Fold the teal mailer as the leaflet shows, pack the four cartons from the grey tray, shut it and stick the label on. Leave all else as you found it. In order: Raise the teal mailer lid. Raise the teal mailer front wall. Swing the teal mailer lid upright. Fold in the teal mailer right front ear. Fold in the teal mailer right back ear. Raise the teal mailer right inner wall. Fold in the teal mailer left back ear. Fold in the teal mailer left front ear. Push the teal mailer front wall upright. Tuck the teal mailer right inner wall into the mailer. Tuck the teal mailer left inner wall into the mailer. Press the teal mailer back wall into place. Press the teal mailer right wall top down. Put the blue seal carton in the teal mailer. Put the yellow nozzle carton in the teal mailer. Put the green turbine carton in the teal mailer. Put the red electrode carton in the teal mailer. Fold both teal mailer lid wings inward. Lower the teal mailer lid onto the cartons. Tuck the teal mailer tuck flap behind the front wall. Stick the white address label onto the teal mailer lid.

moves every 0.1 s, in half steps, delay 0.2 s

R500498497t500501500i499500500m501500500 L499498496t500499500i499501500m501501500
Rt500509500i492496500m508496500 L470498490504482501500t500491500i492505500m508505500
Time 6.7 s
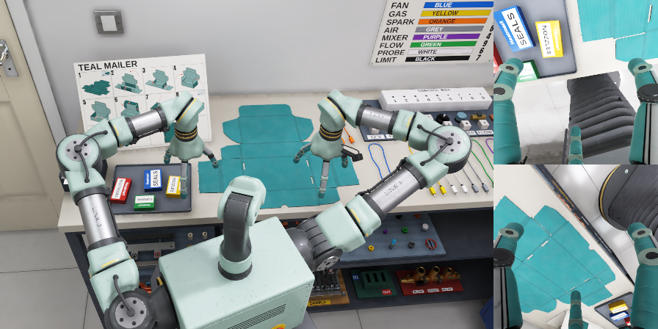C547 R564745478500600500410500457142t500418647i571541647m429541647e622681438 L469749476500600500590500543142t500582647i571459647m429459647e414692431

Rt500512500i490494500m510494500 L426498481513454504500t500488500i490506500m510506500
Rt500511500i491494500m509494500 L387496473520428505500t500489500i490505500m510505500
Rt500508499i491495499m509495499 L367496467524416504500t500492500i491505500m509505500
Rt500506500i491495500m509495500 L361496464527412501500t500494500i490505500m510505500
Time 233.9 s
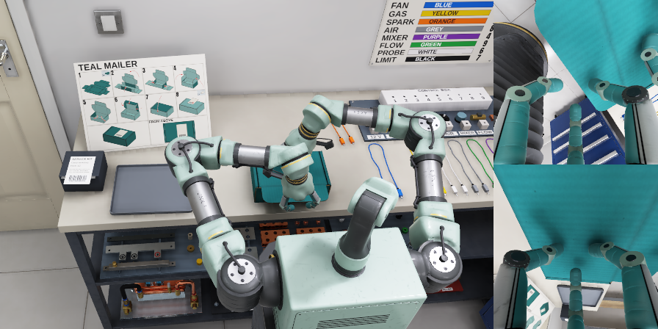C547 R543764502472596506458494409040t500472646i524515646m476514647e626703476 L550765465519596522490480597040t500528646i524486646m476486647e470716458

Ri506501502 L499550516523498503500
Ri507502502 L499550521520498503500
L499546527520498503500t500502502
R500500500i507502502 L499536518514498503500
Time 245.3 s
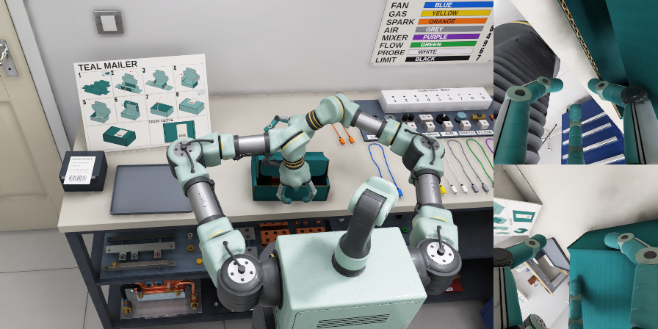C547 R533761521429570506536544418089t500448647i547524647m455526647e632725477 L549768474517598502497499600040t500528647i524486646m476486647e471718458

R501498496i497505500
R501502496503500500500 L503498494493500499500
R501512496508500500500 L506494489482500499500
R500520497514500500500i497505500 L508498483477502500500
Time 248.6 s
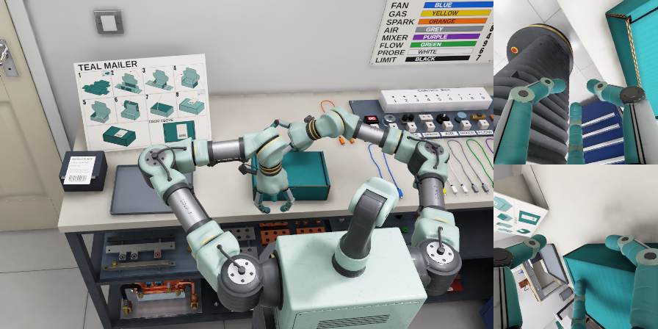C547 R533765523427565521536562430089t500448647i545527646m458533646e637729476 L529763461515599498496503600035t500526647i522487647m478487647e455716449

L336466510520498514500
Rm508505500 L336478516521498515500
Rm508504500 L335484517521498515500
Rm508503500 L332486517523498514500
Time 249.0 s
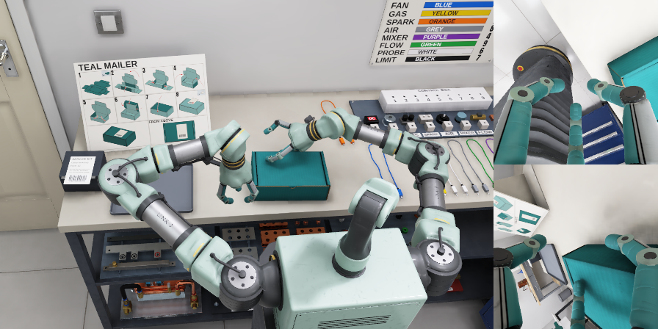C547 R533766523427565521536563431090t500448647i545526646m456532646e637729476 L502755462510599508495492600037t500526647i523487647m477487647e436709430

Rm507502501 L332488514524498515500
L330494507527498512500
Rm507501501 L332500500531498511500
Rm507500501 L330504493534498508500
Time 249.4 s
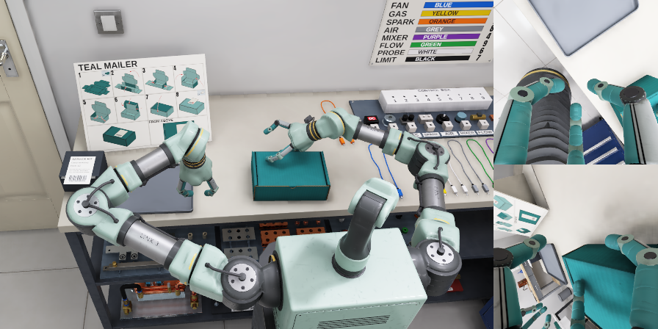C547 R533766523427565521536563431089t500448647i545526646m456532646e637729476 L473753465502598522495478598037t500526647i523487647m477487647e423710408

L332508486535498507500
Rm506499501 L332508483537500505500
Rm506499501 L332510480538500504500
Rm505498501 L332510480540500502500
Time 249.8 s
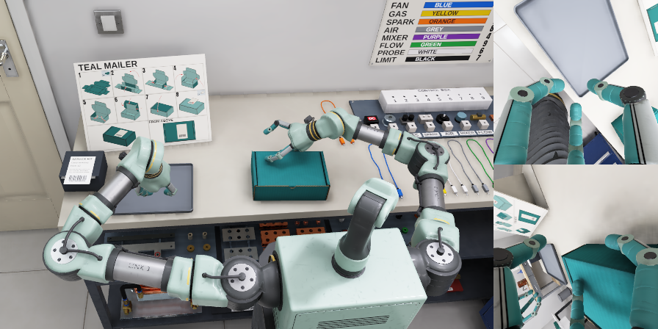C547 R533766523427565521537563431089t500448647i545526646m456530646e637729476 L445754465498592540495460592037t500526647i523487647m477487647e416717384

L332512480540498502500
R501508501m505499501e497502500 L332512480540498502500e515530411
Re497500500 L332512480540498505500e514530432
L343516489538498504500e510524459
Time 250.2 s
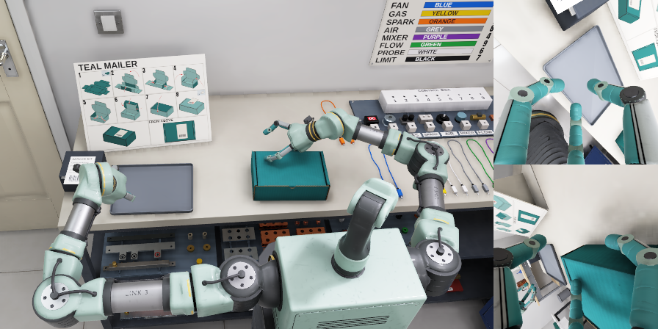C547 R533766523427565521537563431088t500448647i545526646m455526647e637730476 L417756463498581559496441581037t500526647i523487647m477487647e416724362

L364530501533498504500e504516487
Rm505502500 L403544519523498503500
L444554534
L478546537
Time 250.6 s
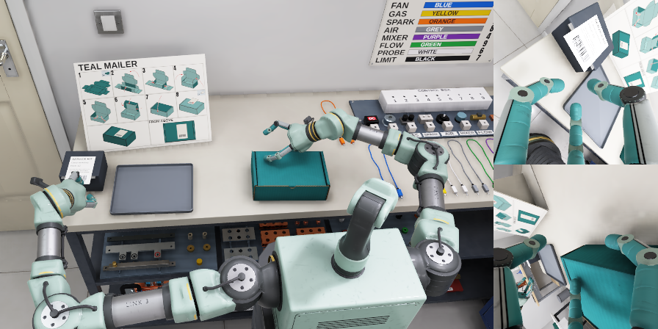C547 R533767523428565522537563432088t500448647i545526646m455525647e637729476 L391759462497567574496426567037t500526647i523487647m477487647e418728353

L495530526
Rm505503500
Rm505503500
hold
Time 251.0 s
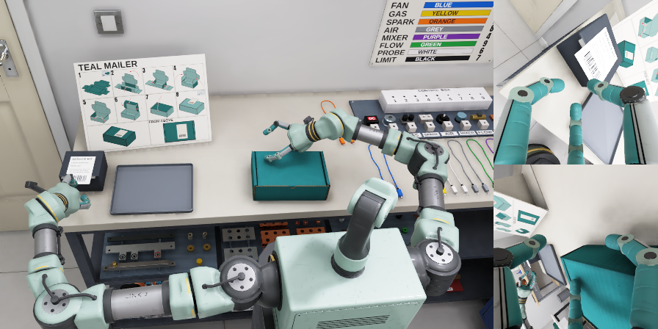C547 R533767523428565521537563431088t500448647i545526646m455525647e637729476 L386767468496565576496424564037t500526647i523487647m477487647e417727358

hold
Rm505504500
hold
L503494500
hold
Rm505504500
Rm505505500
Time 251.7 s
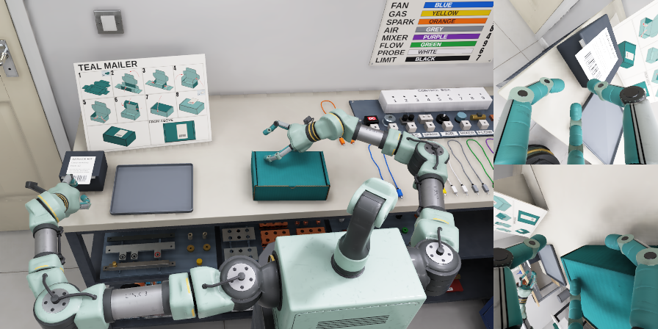C547 R533767523428565522536563432088t500448647i545526646m455525647e637729476 L386767468496565576496424564037t500526647i523487647m477487647e417727358

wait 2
R513472513489502497500 L497500523
R526440522474504495500 L492504545
R545416517465512490500m503504500 L492504557
R562416499463520483500m497498500 L495502551
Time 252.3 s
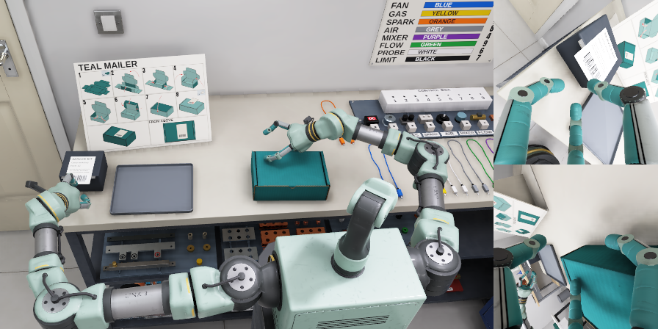C547 R533766523428566521537562430088t500448647i545526646m456527646e637729476 L386767468496564576496424564037t500526647i523487647m477487647e417727359

R572442481462532476500m496496500 L499498530
R576468471462540471500 L502494513501500501500
R575488467462546468500 L503494503
R573496465464548465500
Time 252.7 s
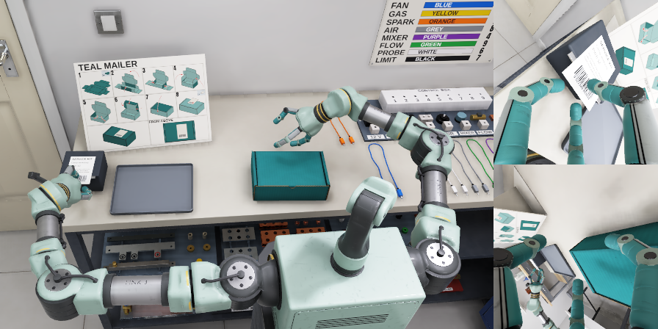C547 R542754525435575513533543416088t500448647i545526646m457528647e637717476 L384768477496565576496424565037t500526647i523487647m477487647e416725367

R572500467467550465500m499500500
R572502467469550464500
R572502467471552463500
R572500464474554463500
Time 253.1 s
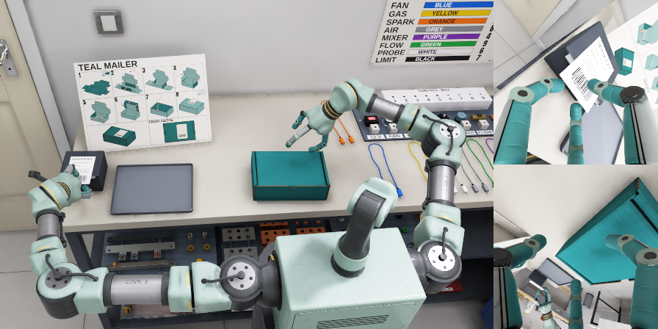C547 R554754519454588511514519403088t500448647i545526646m455526646e640707474 L384768478496564576496423564037t500526647i523487647m477487647e416725368

R572500464480556463500
R572500464481556462500
R572502467485556461500
R568502468488554463500
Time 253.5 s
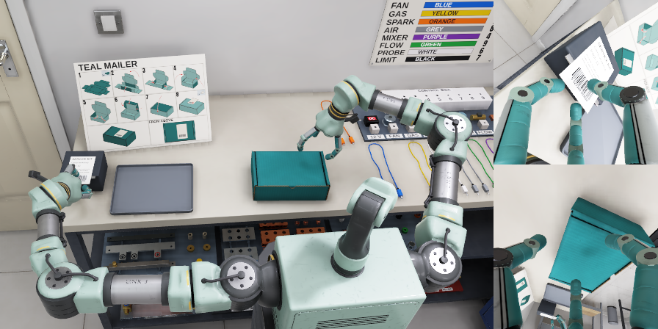C547 R566755513476597507485503401088t500448647i545526646m455526646e641698472 L384768478496564576496423564037t500526647i523487647m477487647e416725368

R548500477493538473500
R528500486
R511498494
R504498496500502497500
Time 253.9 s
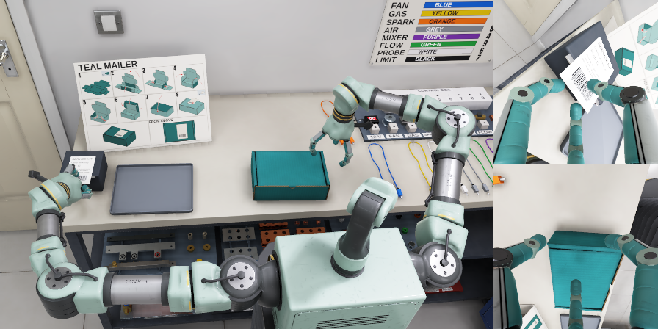C547 R578755508497600504457502410088t500448647i545526646m455526646e640692470 L384768478496564576496423564037t500526647i523487647m477487647e416725368

hold
R501498499
R501498499
hold
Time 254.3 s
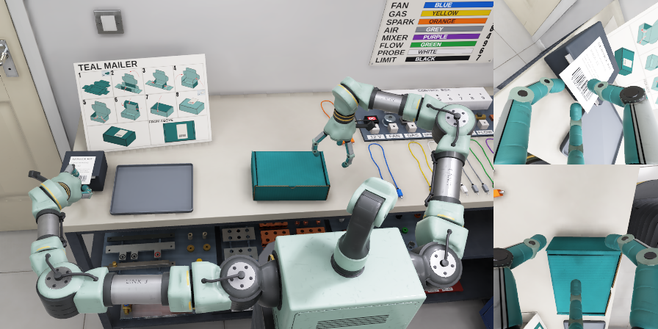C547 R579755508500600503454503411088t500448647i545526646m455526646e639691470 L384768478496564576496423564037t500526647i523487647m477487647e416725368

hold
R504500499 L503496497
hold
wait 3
Rt500508500i492496500m507496500 Lt500494500i495503500m505503500
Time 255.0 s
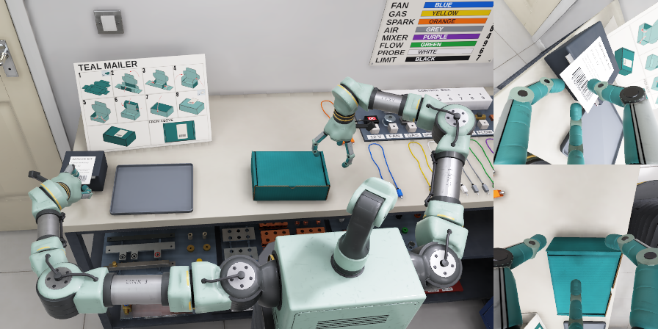C547 R579756508501600503454503411088t500448647i545526646m455526646e639692470 L384768478496564576496423564037t500526647i523487647m477487647e416725368

Rt500512500i489494500m510494500
Rt500512500i489494500m510494500 Lt500494500m505503500
Rt500512500i490494500m510494500 Lt500494500i495503500m505503500
Rt500512500i490494500m510494500 L503494497t500494500i495503500m505503500
Rt500512500i490494500m510494500 Lt500494500i495503500m505503500
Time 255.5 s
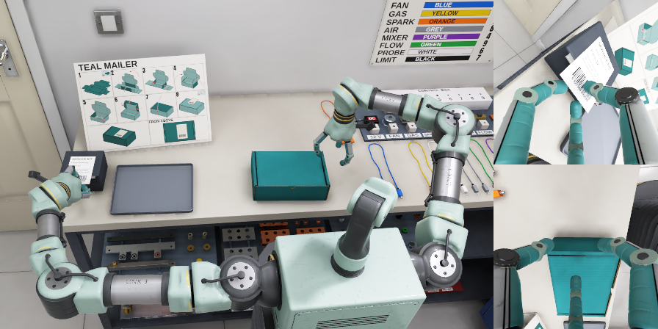C547 R579756508501600503454503411066t500460647i535520647m464521647e639692470 L384768478496564576496423564025t500520647i518490647m482490647e416725368

Rt500512500i490494500m510494500 Lt500494500i495503500m505503500
Rt500505500i496498500m509495500 Lt500494500i495503500m505503500
Rt500504500i495498500m505497500 Lt500494500i495503500m505503500
Ri498499500m501499500 Lt500499499i494503499m506503499
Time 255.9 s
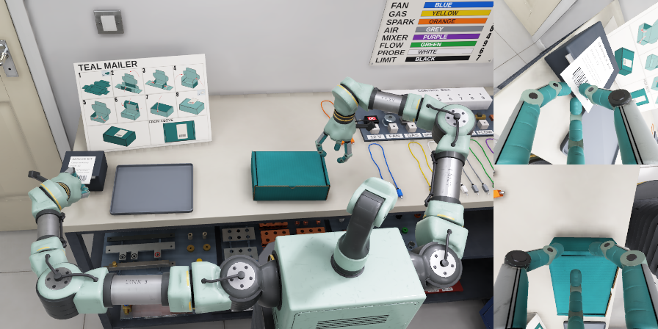C547 R579756508500600503454503411038t500475647i524514647m475514647e639692470 L384768478496564576496423564012t500513647i513493647m487493647e416725368

Rt500509497i489494496m509495496 Li494504499m506504499
Rt500501500i498498500m502499500 Li494504499m507504499
Rt500506498i492495497m509495497 Lt500492497i492506495m509505495
Rt500496502i503501502m497502502 Li493505495
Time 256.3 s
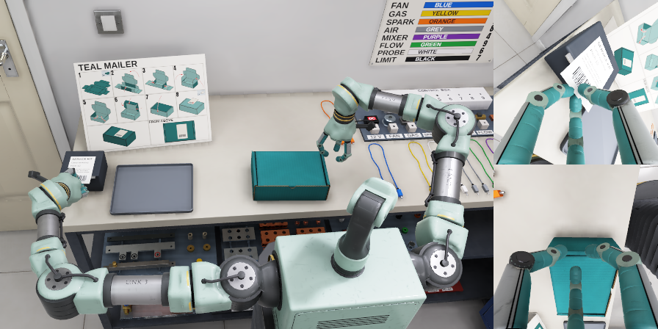C547 R579756508500600503454503411025t500480645i518511645m482510645e639692470 L384768478496564576496423564005t500512647i508495648m491495648e416725368

Rt500497501 Lt500491497i493505495m507504495
hold
Lt500493497
Ri501501500
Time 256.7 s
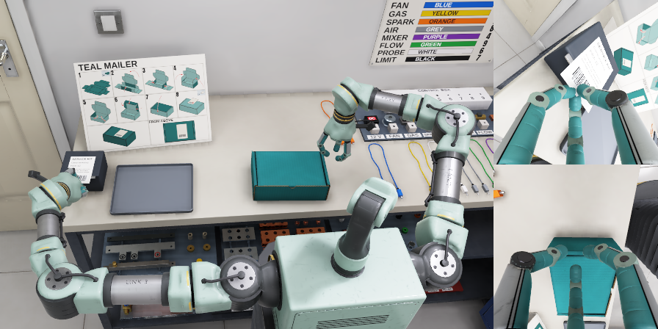C547 R579756508500600503454503411027t500478647i518510646m481511646e639692470 L384767478496564577496423564002t500510647i506495647m494495647e416725368

hold
L501496499
hold
hold
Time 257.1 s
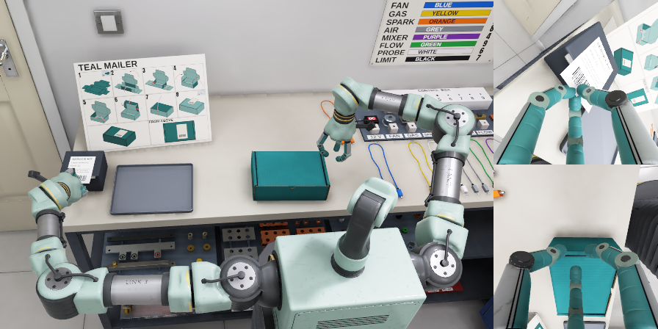C547 R579756508500600503454503411030t500477647i520511647m480511647e639692470 L384767478496564577496423564002t500510647i506495647m494495647e416725368

hold
hold
L503496497
hold
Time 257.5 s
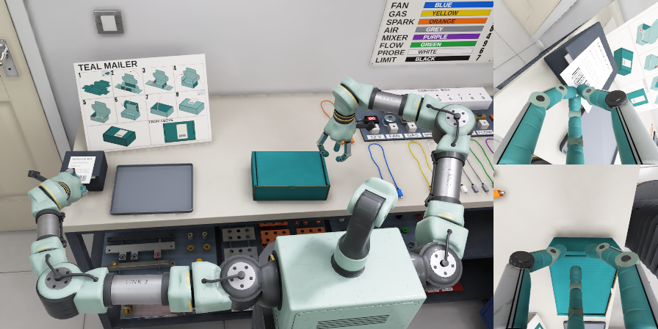C547 R579756508500600503454503411030t500477647i520511647m480511647e639692470 L384767478496564577496423564001t500510647i506496646m494495647e416725368

L503494497
hold
L503484500
L501466504
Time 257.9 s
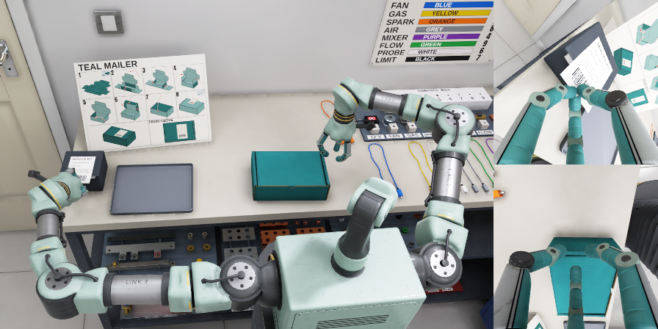C547 R579756508501600503454503411030t500477647i520511647m480511647e639692470 L384767478496564577497423564001t500510647i506496646m494495647e416725368

L502442510
L502424513i494503496
L503406508t500493497i493504496m508505496
L501390499i492504495m509505495
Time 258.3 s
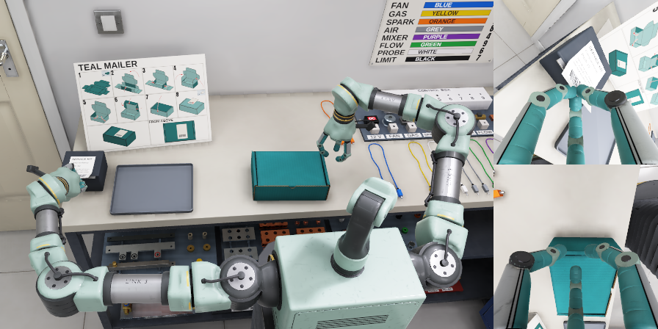C547 R579756508501600503454503411030t500477647i520511647m480511647e639692470 L384762479496564576496423564000t500509646i506497646m494496646e416724369

L521382493t500492496i491505494m510506494
L551384497t500491495i489506493m511507493
L592408506t500490495i488507493m512507492
L632442520497502500500t500489494i487507492m513508491
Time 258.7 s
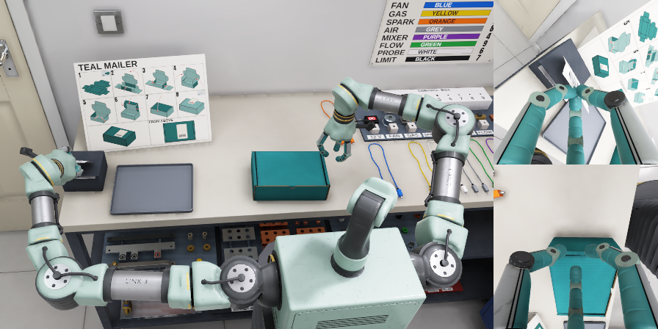C547 R579756508501600503454503411030t500477647i520511647m480511647e639692470 L386745479496564576496423564000t500509647i506497646m494496646e415722371

L657472528t500488494i486508491m514509491
R501498499 L670488535497502500500t500488493i485508490m515509490
L674494537497502500500t500487493i484509489m516510489
Re496502501 L676494538t500486492i483510488m516510488e503468559
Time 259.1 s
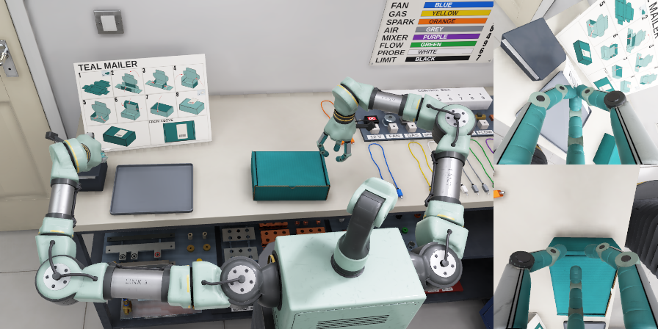C547 R579756508500600503454503411030t500477647i520511647m480511647e639692470 L407735483496565576497424565000t500508646i506497646m494496646e415721371

L674496537497502500500i482510488m517511487
L674494537497502500500t500485491i482511487m518511486
L676494535496502499500t500484491i481511486m519512486
L676494535t500483490i480511485m520512485
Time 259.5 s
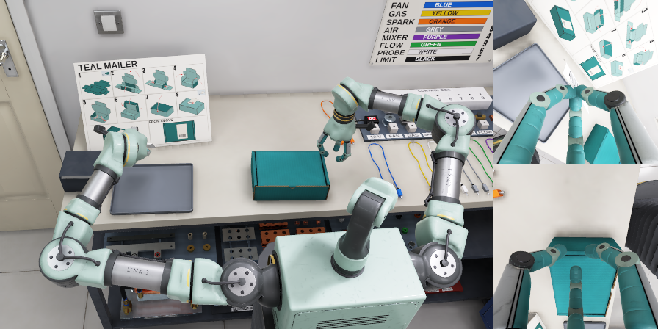C547 R579756508501600503454503411030t500477647i520511647m480511647e639692470 L435735489496566575498425566000t500508646i505497646m495496646e416717380

L674494537497502497500i479512484m521513484
L674496537t500482489i478513483m522513483e552440632
L676496535497504500500t500481488i477513482m523514482
L676496532t500480488i476513481m523514481
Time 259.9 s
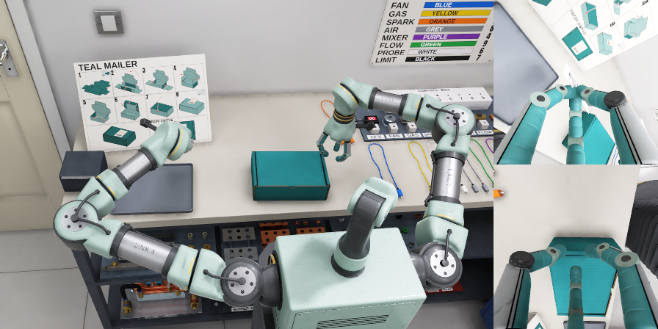C547 R579756508501600503454503411030t500477647i520511647m480511647e639691470 L464735496497568573498427568000t500508646i505497646m495497646e420708397

L677496528497502500500t500480487i476514480m524514480
L678496521t500479487i475514479m525515479
L678498510496502499500t500478486i474515478m526516478e624446625
L678500498496502499500t500478485i473515477m527516477
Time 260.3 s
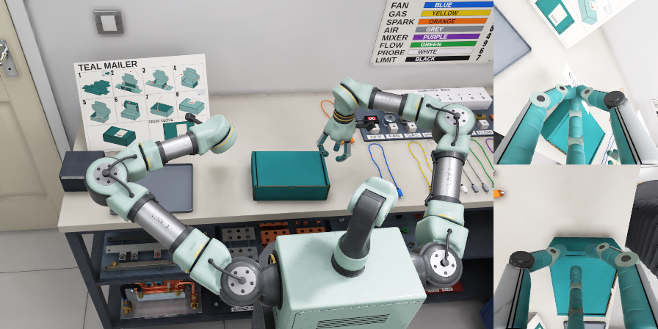C547 R579756508501600503454503411030t500477647i520511647m480511647e639691470 L493735501498569572499428569000t500507646i505497646m495496646e432698420

L678500490496502499500t500477485i472516476m527516476
L677502483494500500500t500476484i472516475m528517475
L674504480t500476483i471517473m529517473
L667510479494500500500t500475483i470517473
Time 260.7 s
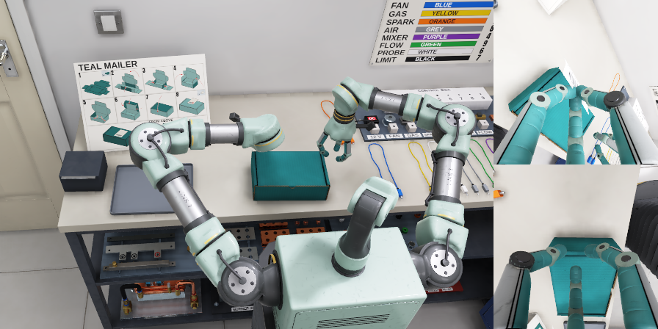C547 R579756508500600503454503411030t500477647i520511647m480511647e639691470 L523735502499571570499430571000t500507646i505497646m495496646e453689440

L636526482t500475482i470518472m530518471
L589550486t500474481i469518470m531519470
L542556491t500473481i468518469m532519469
L514540494t500473480i468519468m532519468
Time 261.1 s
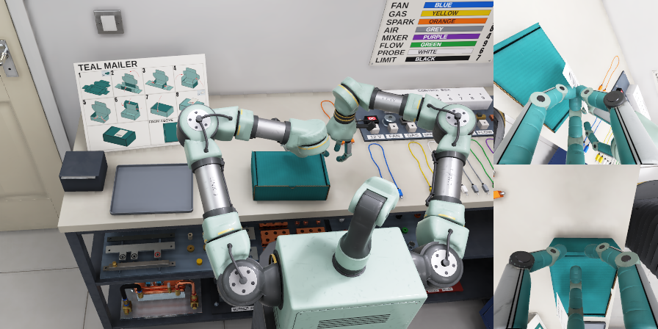C547 R580756508500600503454503411030t500477647i520511647m480511647e639691470 L549738499498573568499432573000t500507646i505497645m495496646e479685452

Lt500472479i467519467m533520467
Li466520466m533520466
Lt500471478i466520465m534520465
Lt500471477i465520463m534521463
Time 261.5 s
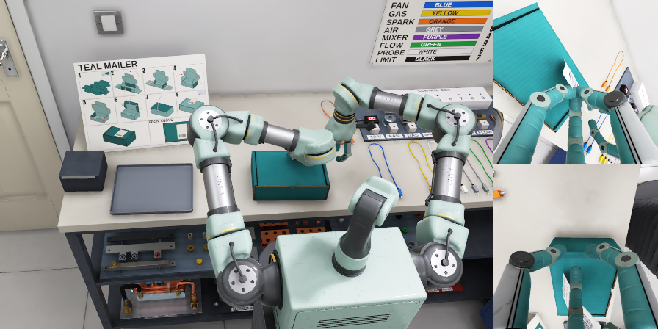C547 R579756508500600503454503411030t500477647i520511647m480511647e639691470 L553745498499573568499432573000t500507646i505497645m495496646e485689456

Lt500470476m535521462
Li465521462
L496498499t500470477
R497496497 L493498499
hold
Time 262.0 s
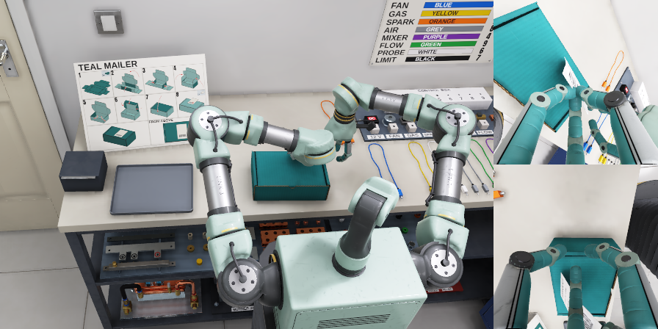C547 R580756508500600503454503411030t500477647i520511647m480511647e639691470 L553745498499573568499432573000t500507645i505497645m495496645e485689456

hold
hold
hold
L496500499500494500500
L494506497500488500500
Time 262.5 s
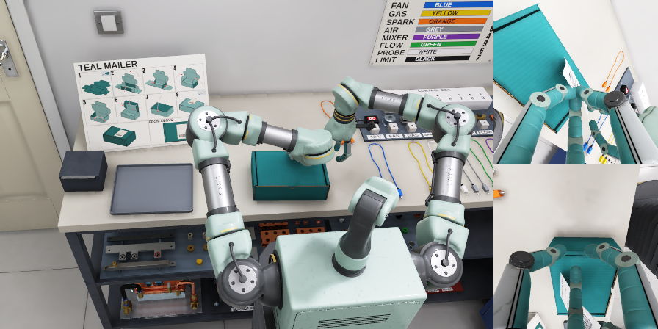C547 R579756508500600503454503411030t500477647i520511647m480511647e639691470 L552745498499573568499432573000t500507645i505497645m495496645e484689456

L494532486
L498562473
R496498499 L498588462
R486500500 L500594460e523542520
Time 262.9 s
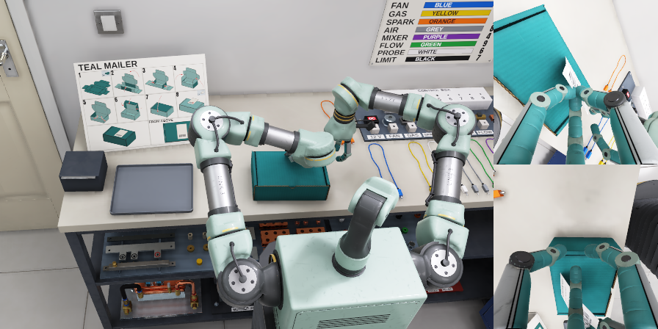C547 R579756508500600503454503411030t500477647i520511647m480511647e639691470 L551748498495573568495432573000t500507645i505497645m495496645e485689456

R455504506 L501578467e523528514
R424510509 L501556479e520514508
R400514508 L500530489
R390514504 L497514494
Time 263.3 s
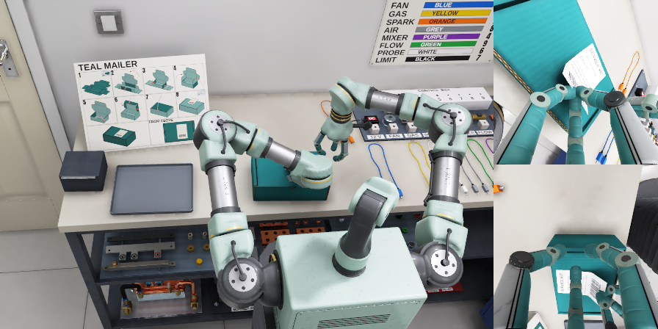C547 R576756509500600503454503411030t500477647i520511647m480511647e637692470 L552762492495573568495432573000t500507645i505497645m495496645e489695459

R393518501
R402522499
R431528499
R459532499
